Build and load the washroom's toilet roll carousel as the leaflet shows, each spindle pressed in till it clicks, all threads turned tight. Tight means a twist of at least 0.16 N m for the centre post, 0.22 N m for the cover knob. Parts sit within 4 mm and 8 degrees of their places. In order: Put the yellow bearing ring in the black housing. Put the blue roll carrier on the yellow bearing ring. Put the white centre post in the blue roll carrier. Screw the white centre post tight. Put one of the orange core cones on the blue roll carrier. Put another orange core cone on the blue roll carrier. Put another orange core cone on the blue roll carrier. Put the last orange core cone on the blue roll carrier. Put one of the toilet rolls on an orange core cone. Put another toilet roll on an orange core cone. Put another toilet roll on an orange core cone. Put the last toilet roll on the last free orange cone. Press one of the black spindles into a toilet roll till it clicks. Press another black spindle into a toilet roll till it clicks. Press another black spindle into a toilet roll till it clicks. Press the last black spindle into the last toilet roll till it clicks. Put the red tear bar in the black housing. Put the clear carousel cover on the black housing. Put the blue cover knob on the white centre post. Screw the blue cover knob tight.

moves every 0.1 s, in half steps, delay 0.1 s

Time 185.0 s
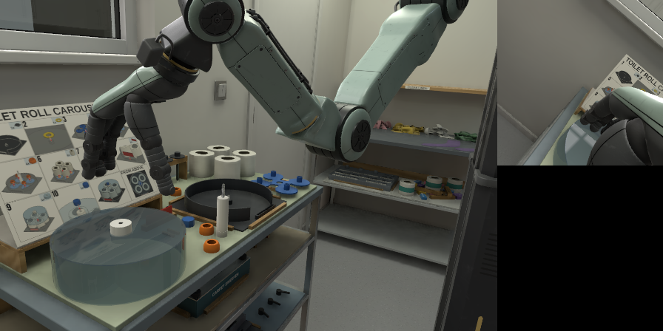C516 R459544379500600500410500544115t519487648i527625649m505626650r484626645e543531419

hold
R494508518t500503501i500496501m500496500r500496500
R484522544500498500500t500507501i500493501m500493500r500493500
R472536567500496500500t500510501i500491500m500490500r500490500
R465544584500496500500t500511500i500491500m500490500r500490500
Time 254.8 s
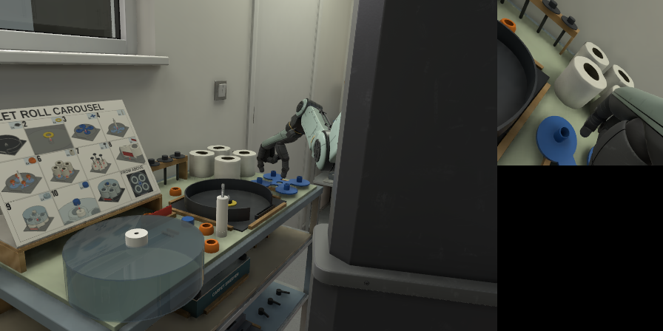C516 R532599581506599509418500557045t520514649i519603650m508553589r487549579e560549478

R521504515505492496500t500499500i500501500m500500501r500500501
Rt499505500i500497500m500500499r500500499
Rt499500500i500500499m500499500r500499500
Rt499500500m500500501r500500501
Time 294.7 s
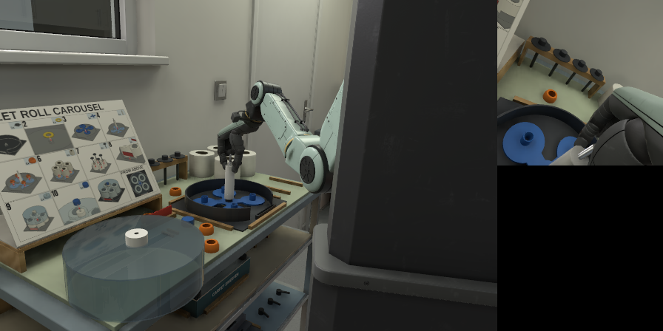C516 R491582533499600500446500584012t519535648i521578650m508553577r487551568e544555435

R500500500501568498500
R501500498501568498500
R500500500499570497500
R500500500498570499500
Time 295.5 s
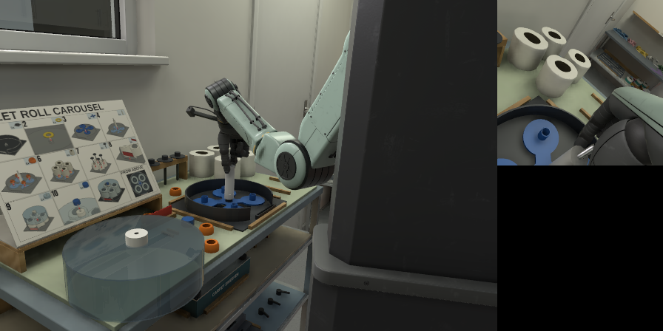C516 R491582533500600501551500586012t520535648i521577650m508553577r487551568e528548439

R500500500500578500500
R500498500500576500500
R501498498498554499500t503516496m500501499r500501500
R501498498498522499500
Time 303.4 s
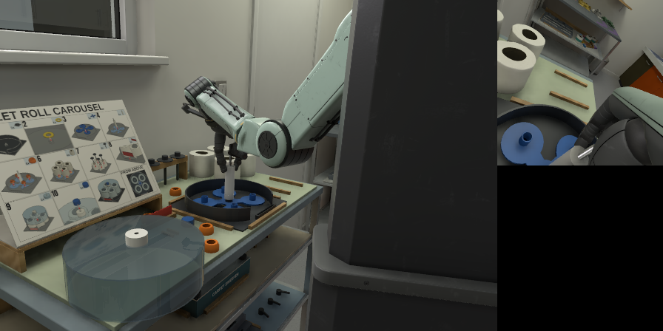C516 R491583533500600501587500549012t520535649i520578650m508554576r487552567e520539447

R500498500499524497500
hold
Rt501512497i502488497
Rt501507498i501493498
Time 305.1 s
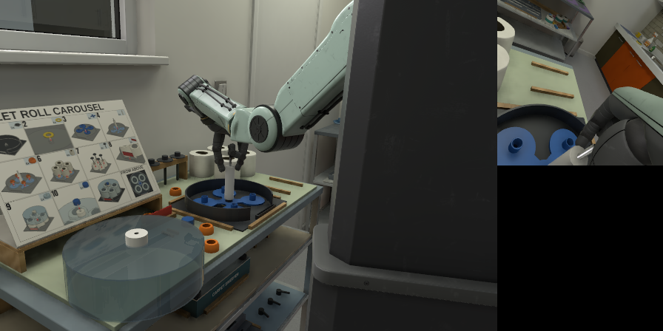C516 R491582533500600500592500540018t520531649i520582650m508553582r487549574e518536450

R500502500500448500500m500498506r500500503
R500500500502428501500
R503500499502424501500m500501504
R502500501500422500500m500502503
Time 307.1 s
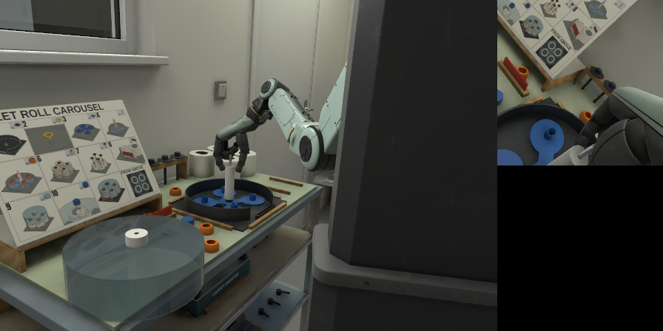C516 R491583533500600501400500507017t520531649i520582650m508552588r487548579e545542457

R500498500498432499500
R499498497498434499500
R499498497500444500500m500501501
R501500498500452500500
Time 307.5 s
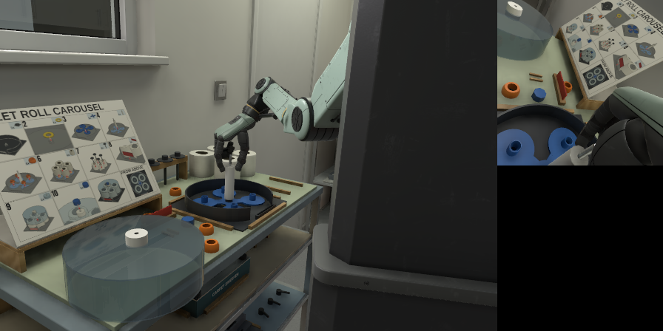C516 R491583533500600500410500456018t520531649i520582650m508552588r487548579e540528469

R501500498500456500500
R500500500501458498500
R500500500501466498500
Rm499500500
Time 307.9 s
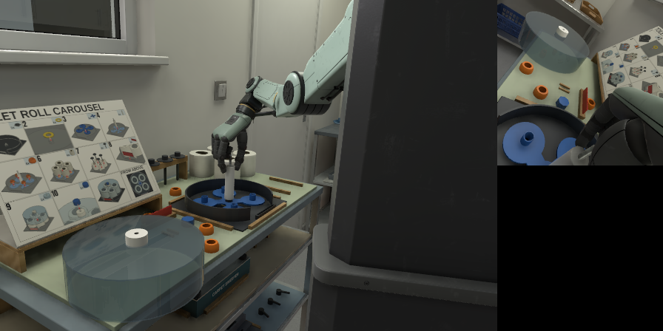C516 R491583533500600500430500429018t520531649i520582650m508553589r487548579e535514478

hold
hold
hold
Rt500503500i500498500m500500501r500500501
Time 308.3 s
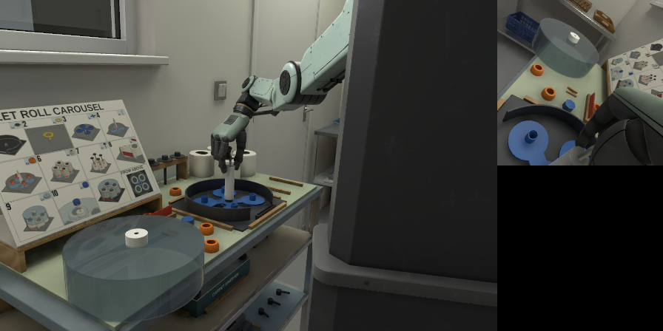C516 R491583532500600500432500426018t520531649i520582650m507553589r487548579e535514478

R500500500500504500500t500506500i500494500
R502500501500520500500
R502498501499536502500t499501500i500494500
R501500498501544503500t500505499i500495499
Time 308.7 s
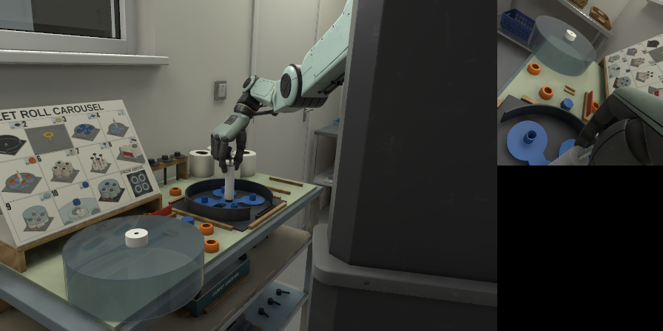C516 R491583533500600500425500434014t519533649i520579651m508553590r487548579e537520474

R501500498502544501500t502512497i502488497m500500497r500500497
R500500500500548500500t503519494i503483494m500500496r500500496
R500500500500558500500t503519494i503482494
R501500498500566500500m500500496r500500497
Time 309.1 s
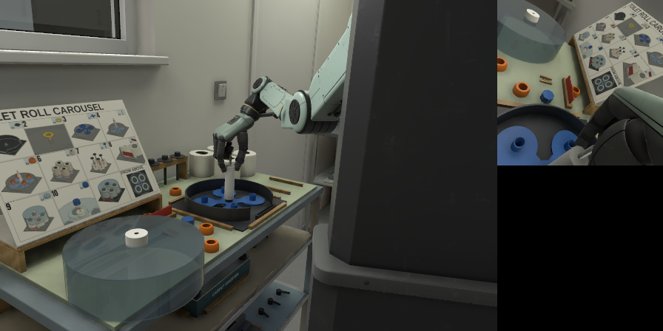C516 R491583533500600500406500466012t519534649i521577650m508553587r487548576e542535464

R501498498501570503500m500500496r500500497
R501498498502574501500r500500497
R501498498500578500500t504518495m500500496r500501497
R501498498500576500500r500501497
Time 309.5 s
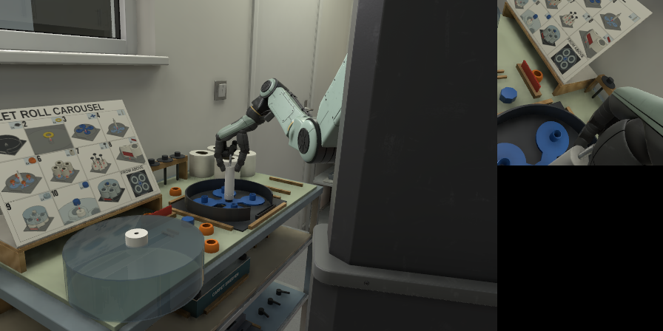C516 R491583533500600500402500521012t518535648i521577650m508553583r487548573e546547450

R501498498502574501500m501500496r500501497
R499498497503572499500
R498498499501570498500m500500497r500501498
R500498500501568498500m500500497
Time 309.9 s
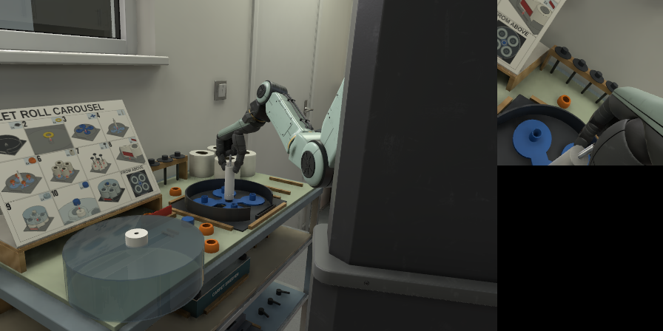C516 R491583533499600500429500571012t519535648i521578650m508553579r487550569e545554438

R500498500501568498500
R498498499501568498500m500501498r500501499
R498498499501568498500
R498498499501568498500
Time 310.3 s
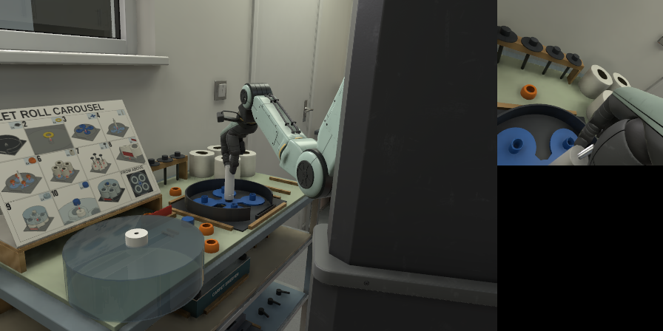C516 R491583533499600500468500595012t519535649i521578650m508554576r487551568e542555434

R498498499499570497500
R500498500499572497500
R500498500499572497500
R498498499499576497500
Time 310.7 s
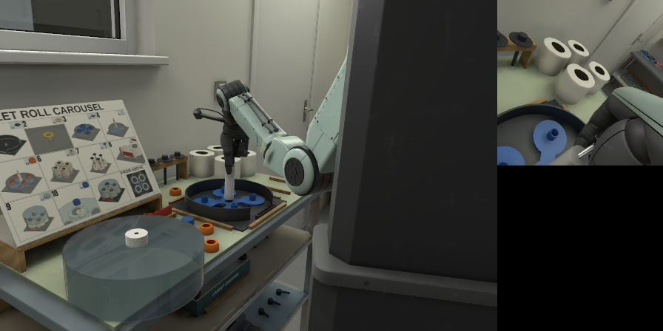C516 R491583533499600500528500596012t520535649i521578650m508554575r487551568e533552436

R498498499500578500500
R500498500500578500500
R500498500498578499500
R500498500498572499500
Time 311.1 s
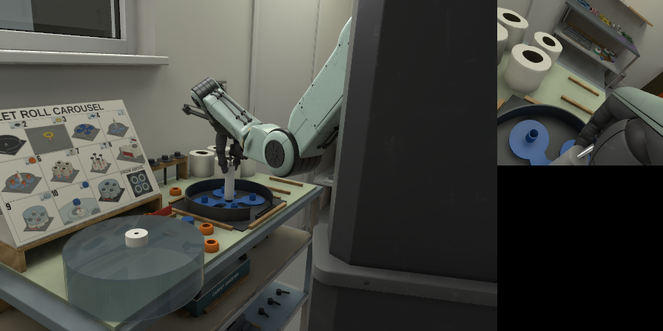C516 R491583533499600501577500563012t520535649i521577650m508554575r487551568e522542445

R500496500499544497500
hold
R500496500500502500500
hold
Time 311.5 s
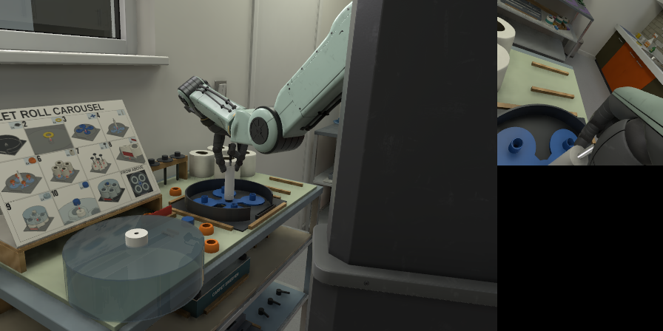C516 R491583533500600500592500540012t519535649i521577650m508554575r487551568e518537449

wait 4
R500494500
hold
hold
Rt502509498i501491498
Rt501500500i500499500
Rt500499500i500501500
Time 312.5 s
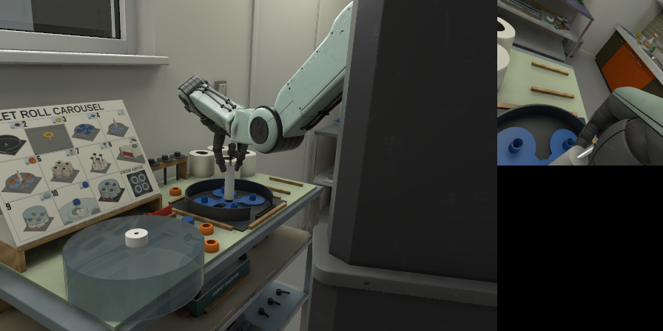C516 R491583533500600501592500540013t519534649i521578650m508554575r487551568e518536449

hold
Rt500499500i500500499
Ri500501500
Rt500498500i500502500
Ri500502500
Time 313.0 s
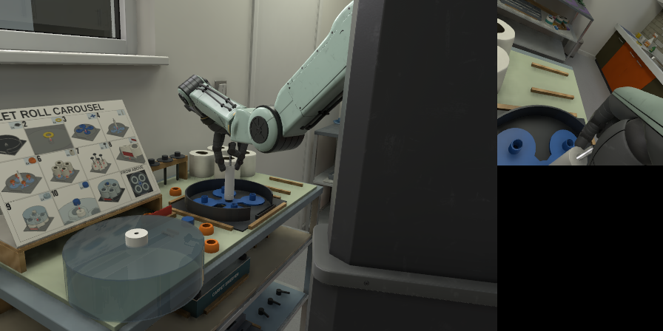C516 R491582533500600501592500540018t519531649i521581650m508554575r487551568e518536449

Rm500499502r500499502
Rm500499507r500498506
Ri499500500r500499506
Rm500500507r500499507
R500500500499482502500r500499506
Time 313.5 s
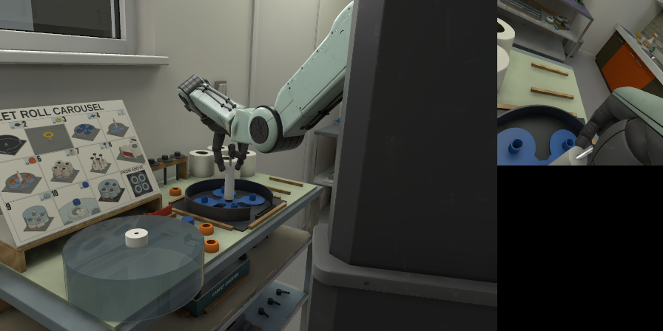C516 R491582533500600501592500540018t519531649i520582650m508553583r487550574e518536449

R500502500499452502500r500499505
R503502499500432500500m500500504
R502502501500424500500
R502502501500422500500m499500505
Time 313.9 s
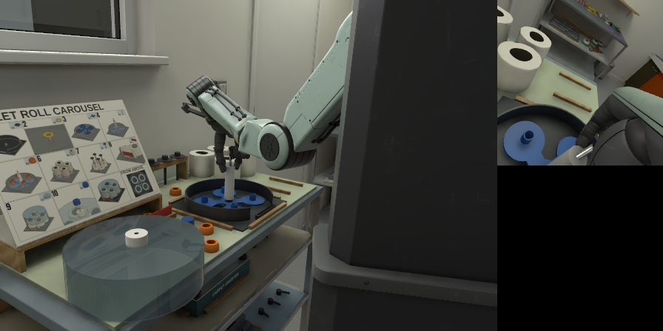C516 R491582533500600500564501577018t519531649i520582650m508553586r487549579e526546441

R502500501500422500500m499500505
R500500500502424501500
R500500500502426501500m500500501
R501500498500428500500
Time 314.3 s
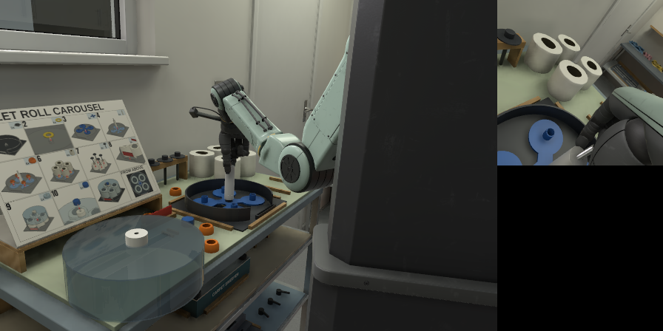C516 R491582533500600500510500600018t519531649i520582650m508553591r487549579e536554434

R500500500499432502500m500500499
R500500500501432503500m500500499
R500502500501432503500m500500499
R500500500499432502500m500500499
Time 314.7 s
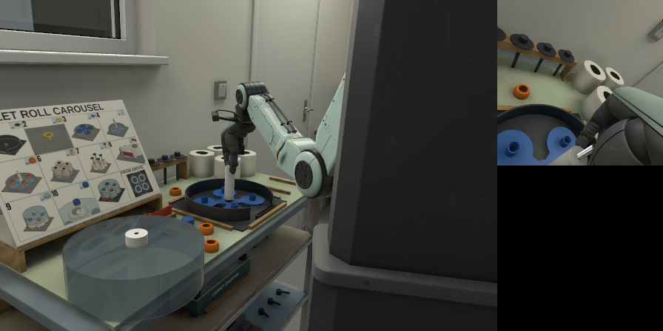C516 R491582533500600500458500591018t519531649i520582650m508552590r487549579e543555434

R500500500500432500500
R500500500500432500500
R500500500500430500500
R500500500500428500500
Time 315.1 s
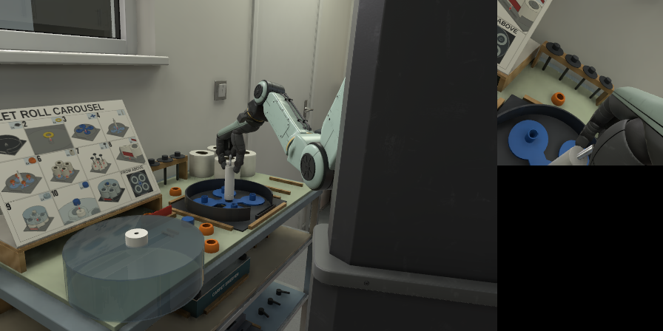C516 R491582533500600501417500556018t519531649i520582650m508552589r487549579e546552442

R500500500499426502500
R500500500497424501500
R500500500500424500500
R500498500500426500500
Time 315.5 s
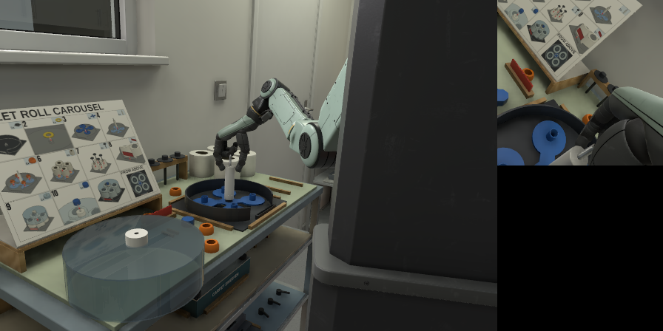C516 R491582533499600500400499501017t519531649i520582650m508552589r487549579e545542456

R500498500500430500500
R500498500500434500500m501500500
R499498497500444500500
R501498498501452498500
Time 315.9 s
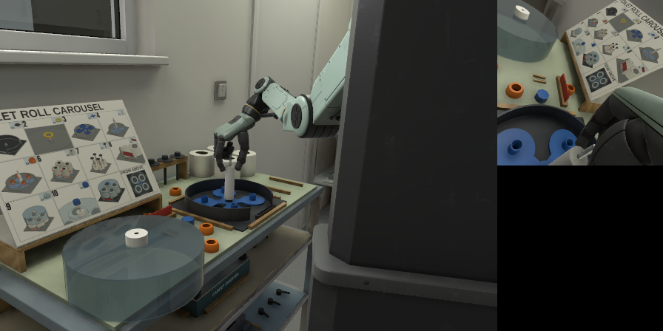C516 R491582533499600500412499453018t519531649i520582650m509552589r487549579e540528469

R500500500501456498500
R500500500500456500500
R501500498500464500500m499500500
hold
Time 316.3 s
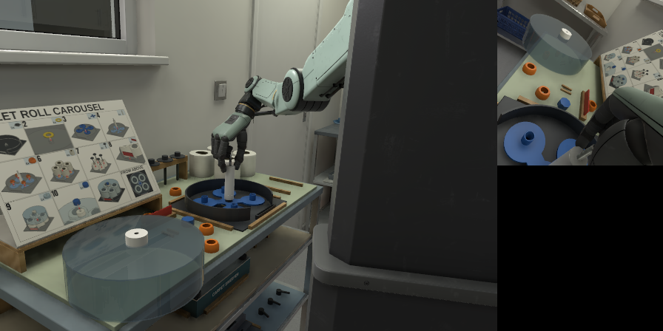C516 R491582533499600500429499429018t519531649i520582650m509552589r487549579e536517476

hold
hold
R502498501500500500500
Rt500502500i500498500m500500501
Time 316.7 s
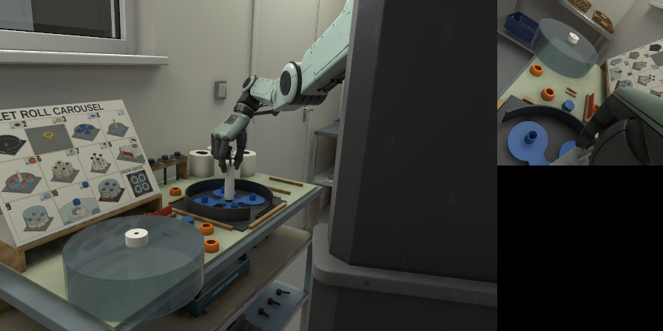C516 R491582533500600500432500426018t519531649i520582650m508553589r487549579e535514478

R500500500t500505500i501495500
R500502500501504498500t500505500i501495500
R500502500501518498500t500501500i501494500
R500502500502534501500t500505498i500494498m500500499
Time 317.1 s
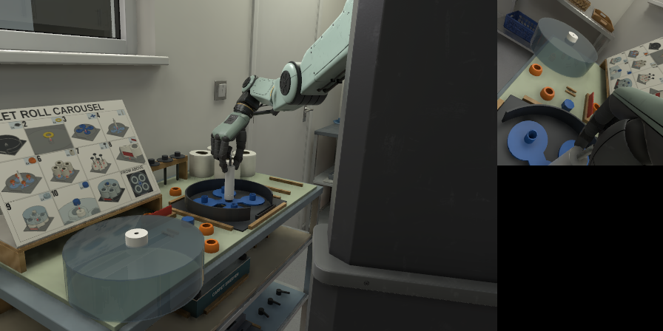C516 R491582533501600500428501431014t519533649i521579651m508552590r487549579e536516477

R501502498501544503500t501513497i501488497m500500496r500500497
R503500499499546502500t502519494i502483494
R502500501500548500500t503519495m500500496r500500496
R500500500500558500500i503483495m500500496r500500497
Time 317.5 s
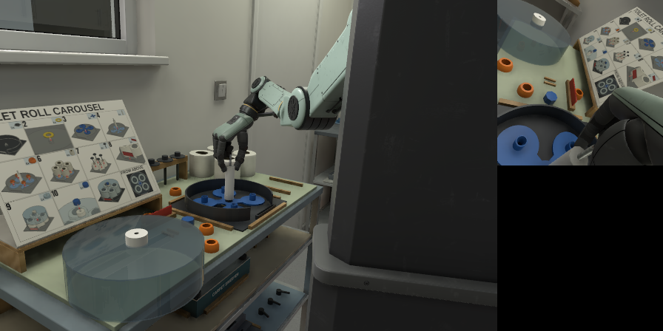C516 R491583533500600500409500459012t518535648i521577650m508553586r487549576e541530468

R501500498502566501500m500500496r500500497
R501500498502568501500m500500496r500500497
R501500498500574500500m500500496r500501497
R501500498502578501500
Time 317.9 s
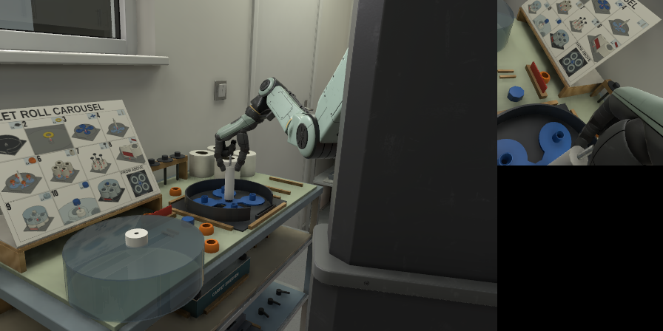C516 R491583533501600500401501512012t518535648i521578650m508553581r487549572e545544454

R501500498502576501500t504518495m500500497r500501497
R500500500502574501500m500500497r500501497
R500500500500572500500
R498500499500570500500m500501497r500501498
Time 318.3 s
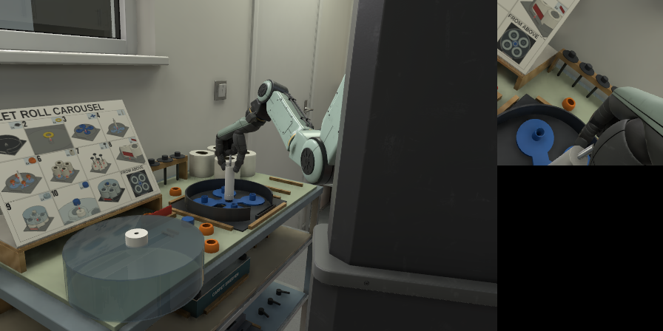C516 R491583533500600500423500564012t519535648i521578650m508553577r487550569e546553441

R498500499501570498500
R498500499501568498500
R498500499501568498500
R498500499501568498500
